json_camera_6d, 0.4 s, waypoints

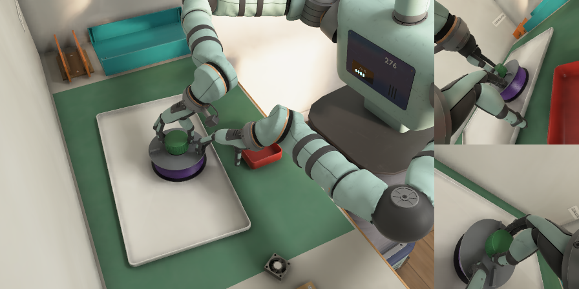R -97 -13 950, 2 69 72, -99 -6 8, 50, tips 12 9 104, 18 71 105, 3 71 105. L 6 27 956, -24 62 75, 93 36 0, 81, tips 13 7 104, 18 -85 105, 3 -87 105. Base. Camera 761, -2 -69 -72
{"right": {"position": [-0.097, -0.013, 0.950], "rotation": [-0.101, 0.717, -0.689, -0.995, -0.061, 0.082], "gripper": 0.050, "thumb": [0.012, 0.009, 0.104], "index": [0.018, 0.071, 0.105], "middle": [0.003, 0.071, 0.105]}, "left": {"position": [0.006, 0.027, 0.956], "rotation": [0.267, -0.698, 0.664, 0.933, 0.360, 0.004], "gripper": 0.081, "thumb": [0.013, 0.007, 0.104], "index": [0.018, -0.085, 0.105], "middle": [0.003, -0.087, 0.105]}, "base": [0.000, 0.000, 0.000]}

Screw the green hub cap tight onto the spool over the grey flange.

{"right": {"position": [-0.096, -0.010, 0.952], "rotation": [-0.494, 0.639, -0.590, -0.869, -0.344, 0.356], "gripper": 0.035, "thumb": [0.015, 0.031, 0.101], "index": [0.018, 0.055, 0.104], "middle": [0.003, 0.062, 0.104]}, "left": {"position": [0.005, 0.032, 0.961], "rotation": [0.266, -0.700, 0.662, 0.939, 0.343, -0.015], "gripper": 0.078, "thumb": [0.013, 0.007, 0.104], "index": [0.018, -0.085, 0.105], "middle": [0.004, -0.081, 0.107]}, "base": [0.000, 0.000, 0.001]}
